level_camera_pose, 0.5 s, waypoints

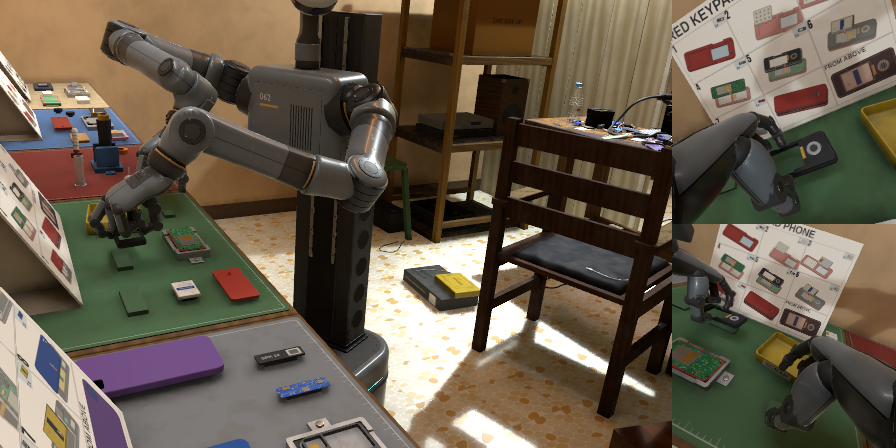R -339 386 1220, 19 94 -28, -89 4 -46, 38, tips 17 9 123, 27 83 125, 6 44 75, -13 40 67. L -338 404 985, -8 98 15, 79 -3 61, 25, tips 17 -18 108, 26 -74 110, 6 -45 64, -14 -43 57. Base. Camera 450, 2 34 94, 100 -6 0
R415597555519594472411504454038t500500500i500500500m500500500r500500500 L416601496492598515579497561025t500500500i500500500m500500500r500500500 B500500500

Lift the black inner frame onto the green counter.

R415597555518594472411503454037t500499500 L413611494491599514579498561010t501492499i499510496r500500501
